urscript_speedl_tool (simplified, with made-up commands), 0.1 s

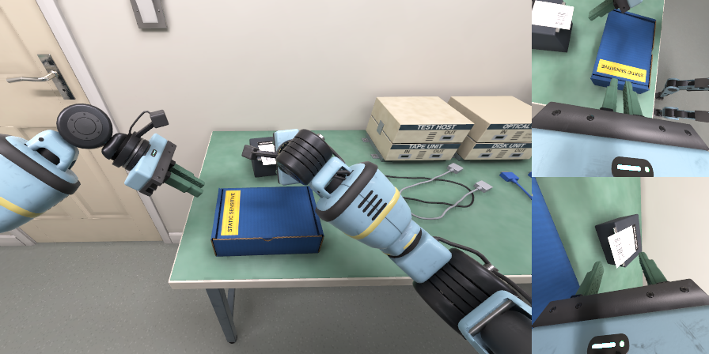R 33 362 473, -14 60 79, -11 -80 59, 63. L -145 345 348, 70 71 5, 5 3 -100, 12. Base. Head -1 42. Camera 488, 0 67 74, 100 0 0

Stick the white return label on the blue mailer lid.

right: speedl(in_tool([0.000, 0.000, 0.000, 0.00, 0.00, 0.00]), a=5)
right: rq_move(108)
left: speedl(in_tool([-0.005, -0.001, 0.000, 0.00, 0.00, 0.00]), a=5)
left: rq_move(239)
set_base([0.000, 0.000, 0.00])
set_head([0.00, 0.00])
